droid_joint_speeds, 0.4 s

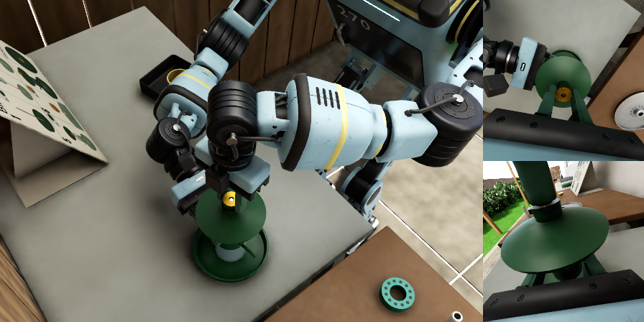R joints 87 -1 -41 50 -84 59 -70, 647 120 84, 7 95 -31, 100 -7 0, 59. L joints 128 14 -85 56 92 -99 51, 646 120 189, 0 0 -100, -14 99 0, 29. Torso joints 337. Camera 948 444 889, -42 -42 -80, -73 68 2

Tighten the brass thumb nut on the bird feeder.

[0.00, 0.00, 0.00, 0.01, 0.00, 0.00, 0.01, 0.60, 0.00, 0.00, 0.02, 0.00, -0.02, -0.01, -1.98, 1.00, -0.002]
